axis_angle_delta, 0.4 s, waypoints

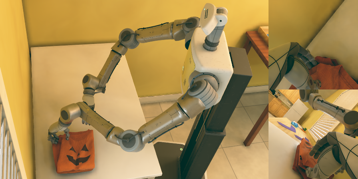R 606 96 868, 3 57 -82, -10 82 56, 32, tips 15 26 134, 24 75 135, 7 75 135, -11 76 132. L 731 222 859, -27 6 -96, -96 -2 27, 41, tips 14 -22 134, 25 -79 135, 6 -79 135, -12 -80 131. Base. Camera 473 1230 2365, -6 -69 -72, -99 -5 12

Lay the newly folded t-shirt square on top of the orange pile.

right position: 0.0 0.0 0.0; gripper: 3.2; thumb: 0.0 0.0 0.0; index: 0.0 0.0 0.0; ring: 0.0 0.0 0.0
left position: 0.2 0.0 -0.7; rotation: 0.11 0.99 -0.03 0.5; gripper: 4.1; thumb: 0.0 -0.1 0.0; index: 0.0 0.2 0.0; middle: 0.0 0.1 0.0; ring: 0.0 0.2 0.0
base: 0.0 0.0 0.0
